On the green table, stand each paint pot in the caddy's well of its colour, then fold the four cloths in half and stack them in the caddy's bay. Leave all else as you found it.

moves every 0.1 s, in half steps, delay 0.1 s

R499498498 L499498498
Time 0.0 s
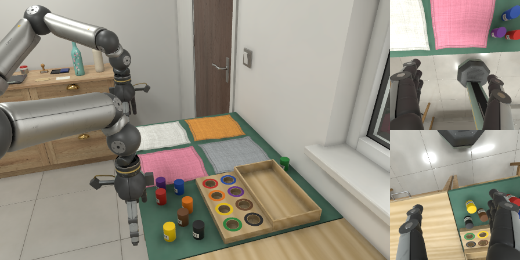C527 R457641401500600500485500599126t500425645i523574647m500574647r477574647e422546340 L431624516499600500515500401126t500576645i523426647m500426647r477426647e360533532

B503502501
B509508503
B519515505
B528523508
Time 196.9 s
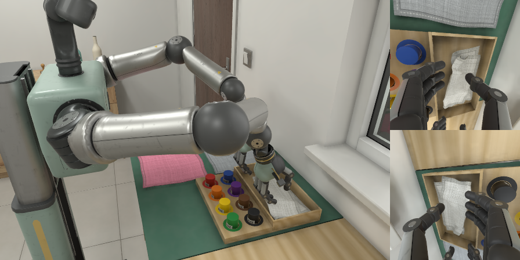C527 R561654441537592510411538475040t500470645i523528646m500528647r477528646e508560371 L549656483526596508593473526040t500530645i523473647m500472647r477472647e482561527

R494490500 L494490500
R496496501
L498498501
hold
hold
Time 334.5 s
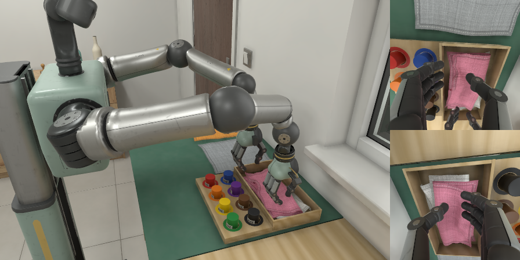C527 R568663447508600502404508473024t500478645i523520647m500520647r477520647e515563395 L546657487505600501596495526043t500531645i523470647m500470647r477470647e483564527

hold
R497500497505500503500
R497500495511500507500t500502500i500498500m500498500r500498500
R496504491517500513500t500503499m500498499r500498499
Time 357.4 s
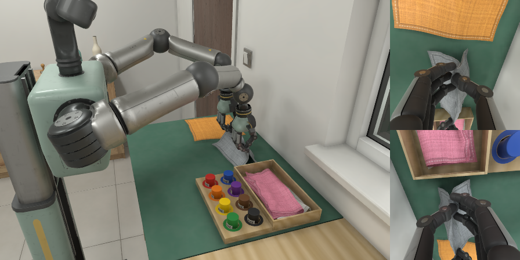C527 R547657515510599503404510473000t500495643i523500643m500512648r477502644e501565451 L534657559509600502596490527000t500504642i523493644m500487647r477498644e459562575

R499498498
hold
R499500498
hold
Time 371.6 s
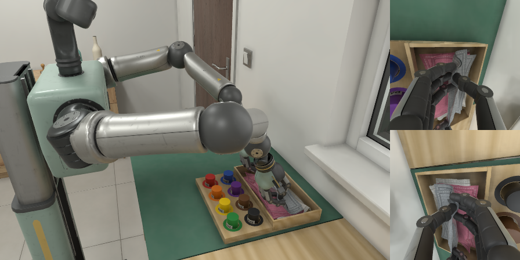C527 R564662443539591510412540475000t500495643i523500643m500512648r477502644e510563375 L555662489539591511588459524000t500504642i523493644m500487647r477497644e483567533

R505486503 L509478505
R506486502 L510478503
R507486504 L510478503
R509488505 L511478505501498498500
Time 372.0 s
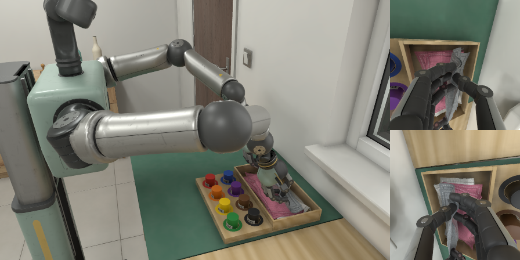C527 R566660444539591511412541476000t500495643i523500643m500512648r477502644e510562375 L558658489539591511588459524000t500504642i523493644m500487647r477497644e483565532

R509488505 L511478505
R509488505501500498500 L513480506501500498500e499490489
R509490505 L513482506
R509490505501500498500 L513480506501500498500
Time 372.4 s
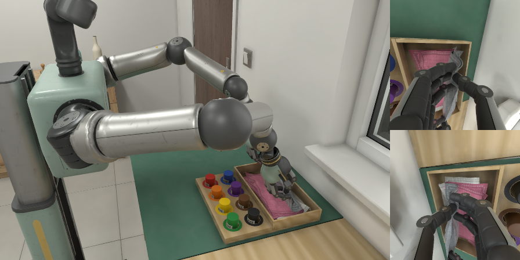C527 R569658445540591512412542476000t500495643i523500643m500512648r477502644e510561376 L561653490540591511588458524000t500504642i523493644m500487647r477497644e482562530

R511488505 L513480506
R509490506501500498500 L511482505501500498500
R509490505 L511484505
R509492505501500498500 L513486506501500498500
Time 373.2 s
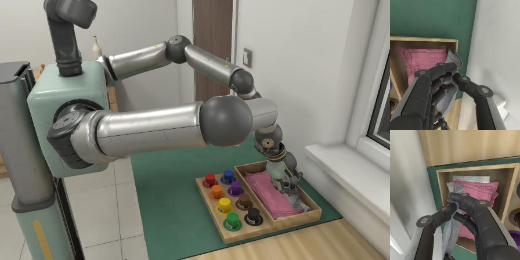C527 R573655446542590512413544476000t500495643i523500643m500512648r477502643e511561378 L568648492542590512587457524000t500504642i523493644m500487647r477497644e482561527

L503498503
L499504504501500498500
R498500501 L497506503
R496502501 L494508500
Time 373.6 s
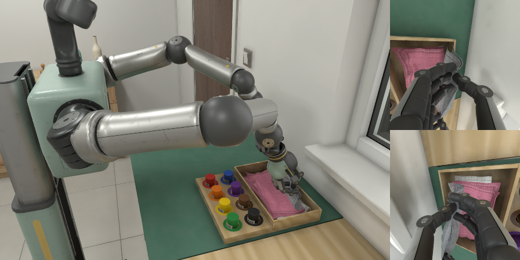C527 R574655446543590512414544476000t500495643i523500643m500512648r477502643e511561378 L569648492543590512586456524000t500504642i523493644m500487647r477497644e482561527

R496502501 L494508500
R496502499 L494508500
L496504501
hold
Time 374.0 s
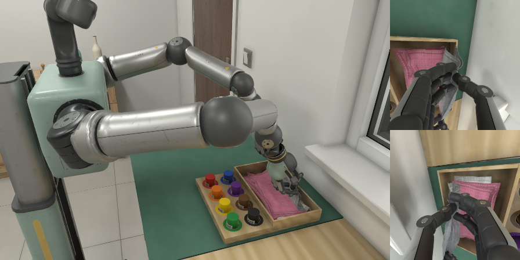C527 R574656446543590512414544476000t500495643i523500643m500512648r477502643e511561378 L568650492543590512586456524000t500504642i523493644m500487647r477497644e483562527

hold
hold
R498498501
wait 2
R496498501 L494500500
R492500500 L490502499
R490502499 L485504500
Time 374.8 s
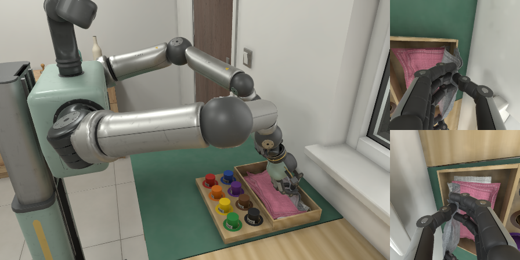C527 R574656446543590512414544476000t500495643i523500643m500512648r477502643e511561378 L568650492543590512586456524000t500504642i523493644m500487647r477497644e483562528

R488504497r500498500 L484506500
R486504496 L482506499
R486504496499500502500 L482506499499500502500
R488504497 L482506499
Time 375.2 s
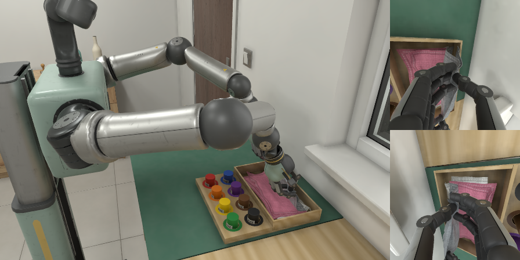C527 R572657446543590512414544476000t500495643i523500643m500512648r477502644e510562376 L565652491543590512586456524000t500504642i523493644m500487647r477497644e482562529

R488504499 L482506499
R488504499 L484508498
R488504497 L484510498
R488504497 L484510498
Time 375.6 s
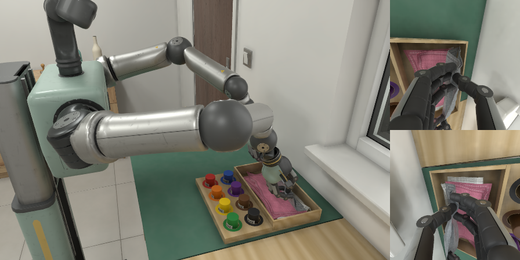C527 R570658445542590512413544476000t500495643i523500643m500512648r477501644e510562376 L562654491542590512587456524000t500504642i523493644m500487647r477497644e482563530

R486506498e501496504 L485510500
R486506498e501498502 L487512501
R488504499 L485512500
R490506497 L486512498
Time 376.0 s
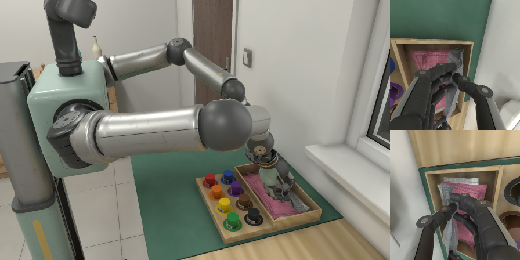C527 R567660444542590512413544476000t500495643i523500643m500512648r477501644e510562375 L559656490542590512587456524000t500504642i523493644m500487647r477497644e482564531

R488506497 L486512498
R488506499 L486512498
R488504499 L488510499
R490504499 L488508499
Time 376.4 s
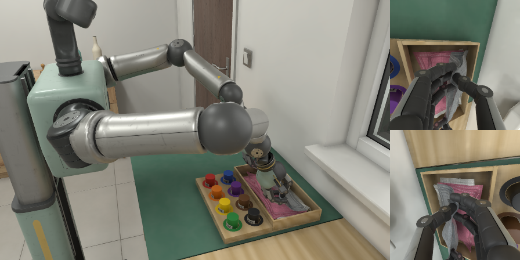C527 R565662444542590512413544476000t500495643i523500643m500512648r477502644e510563374 L557660489542590512587456524000t500504642i523493644m500487647r477497644e483565532

R492504500 L488508499
R492504500 L490510499
R492504498 L490510499
R492504498 L490508499
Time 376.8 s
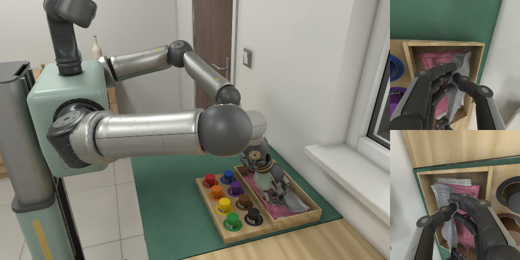C527 R564663443542590512413544476000t500495643i523500643m500512648r477501644e510563373 L555662489542590512587456524000t500504642i523493644m500487647r477497644e483566533

R492504500 L490508499
R492504500 L490510499
R492504500 L492508500
R494502500 L492506500
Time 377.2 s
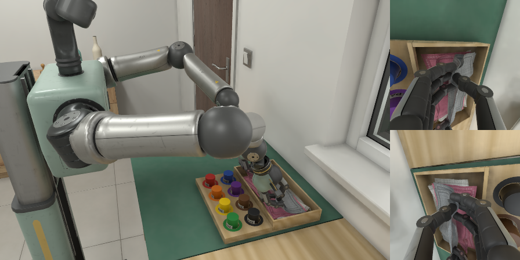C527 R562665443542590512413544476000t500495643i523500643m500512648r477501644e510564373 L553665488542590512587456524000t500504642i523493644m500487647r477497644e483567533

R496500499 L494504500
R496500499
hold
L496498501
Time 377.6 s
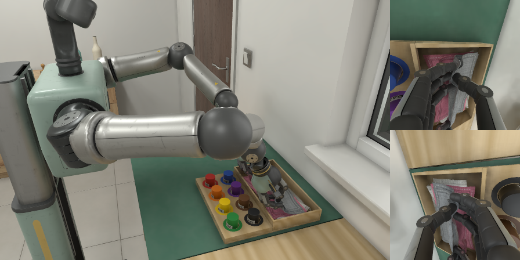C527 R562665443542590512413544476000t500495643i523500643m500512648r477501644e510564373 L552666488542590512587456524000t500504642i523493644m500487647r477497644e483568533

hold
L498498501
hold
hold
L496500501499500502500
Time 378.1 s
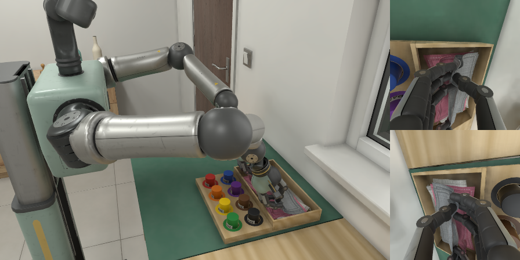C527 R562665443542590512413544476000t500495643i523500643m500512648r477501644e510564373 L552666488542590512587456524000t500504642i523493644m500487647r477497644e483568533

R496498501499500502500
R496500501499500504500 L496502501499500504500
R498500501498500506500 L494504500497500505500
R496500501498500506500 L492504500497500505500
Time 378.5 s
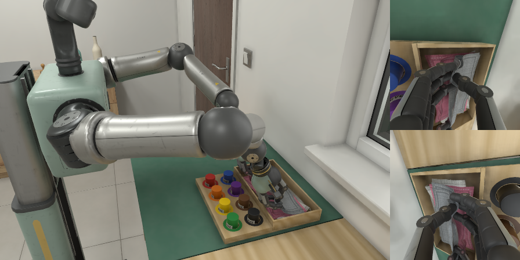C527 R562666443540591511412542476000t500495643i523500643m500512648r477501644e510564373 L552666488540591511588459524000t500504642i523493644m500487647r477497644e483568533

R496500501498500506500 L492504500498500506500
R496500501498500506500 L494502500498500506500
L496500499
L498500501
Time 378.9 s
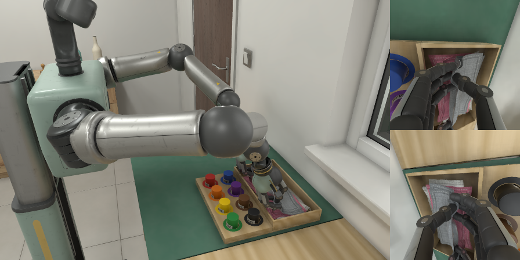C527 R561666443536593510411537475000t500495643i523500643m500512648r477501644e511564374 L551667488536593510589463525000t500504642i523493644m500487647r477497644e483569533

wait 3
Rt500509496i500501501m500488496r500500499 Lt500492496i500500501m500511496r500501500
Rt500501498i500507502m500494497r500505501 Lt500500499i500497501m500506498r500495501
Rt500492501i500513503m500500498r500511502 Lt500509502i500493502m500500499r500490502
Rt500489502i500514503m500503499r500513503 Lt500512502i500492502m500498499r500488502
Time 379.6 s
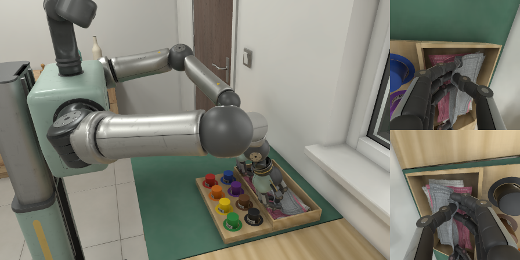C527 R561666443536593510411537475001t500494643i523503644m500512647r477504644e511564374 L551668488536593510589463525000t500505643i523492645m500488647r477496644e483569533

Rt500488502 Lt500513503m500497500
Rt500493502r500505501 Lt500508501i500497501
hold
Rt500499500 Lt500501500
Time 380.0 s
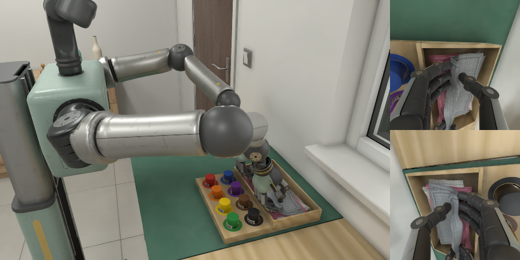C527 R561666443536593510411537475014t500483645i523515647m500515647r477515647e511564374 L551668488536593510589463525014t500517645i523485647m500485647r477485646e483569533

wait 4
R496496501499500502500 L494498500499500502500
R494496500499500504500t500499500i500502500m500502500r500502500 L492496500499500504500t500502500i500498500m500498500r500498500
R494494500497500505500t500498500 L492496500498500506500
R494492500496500507500 L490494499498500508500
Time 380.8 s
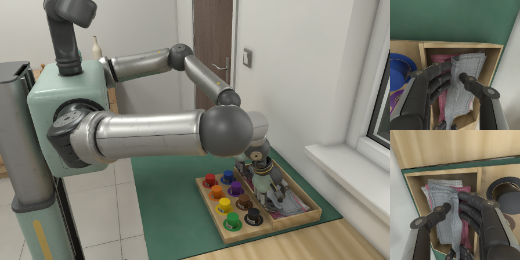C527 R561666442534594510410535475015t500483645i523516647m500516647r477515647e511564374 L550667488534594509590465525016t500518645i523484647m500484647r477484646e483569533

R492492500497500510500t500499500 L486496498498500508500
R492494500497500510500 L488494499498500508500
R492494500498500508500 L488494497497500510500
R490492499498500508500t500499500i500502500m500501500r500502500 L488494497497500510500t500502500i500498500m500498500r500498500
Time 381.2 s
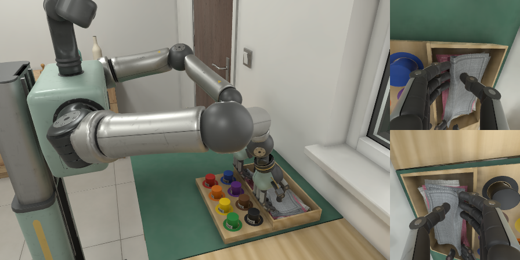C527 R559665442528596508408529474018t500481645i523517647m500517647r477517647e511563376 L548667487528596508592471526018t500519645i523483647m500483647r477483646e483569533

R490492497496500507500t500497500i500503500m500503500r500503500 L488492499498500508500t500503500i500497500m500497500r500497500
R490492497496500507500i500503500 L488492499498500508500i500497500
R490492499497500510500 L487492501498500508500
R490492499497500510500 L488490499498500508500
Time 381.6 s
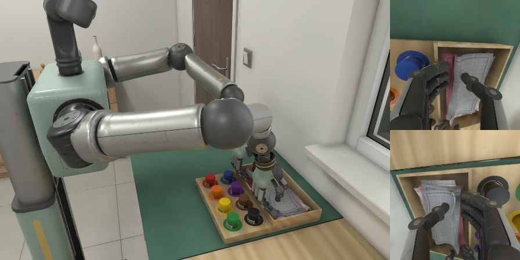C527 R558664441522597506406523474022t500479645i523519647m500519647r477519647e511562378 L546665486522597506594478526023t500521645i523481647m500481647r477481646e483568532

R493488502498500508500 L490486499498500508500
R495482505498500508500t500499500i500501500m500501500r500502500 L492482500498500508500t500502500i500498500m500498500r500498500
R495474509498500508500t500495500i500505500m500505500r500505500 L495474503498500508500t500505500i500495500m500495500r500495500e498486491
R497470512498500506500t500492500i500508500m500508500r500508500 L498468506498500508500t500508500i500492500m500491500r500492500e499484489
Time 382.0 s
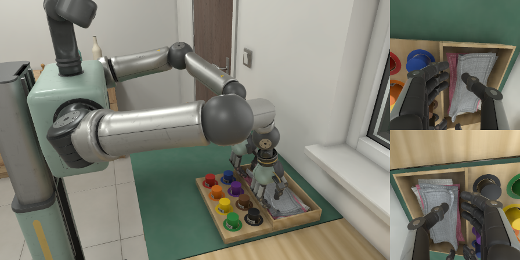C527 R556660442515599504405515474025t500478645i523521647m500521647r477521647e511560380 L544662486515599504595484526027t500523645i523479647m500479647r477479646e483566531

R499468510497500505500t500489500i500511500m500511500r500510500 L500468506498500506500t500511500i500489500m500489500r500489500e499486489
R499470510497500505500t500490500i500510500m500510500r500510500 L501470504497500505500t500509500i500491500m500491500r500491500
R500476508498502506500 L501474504498500506500r500494500
R498482508i500503500m500503500 L499482502499500504500
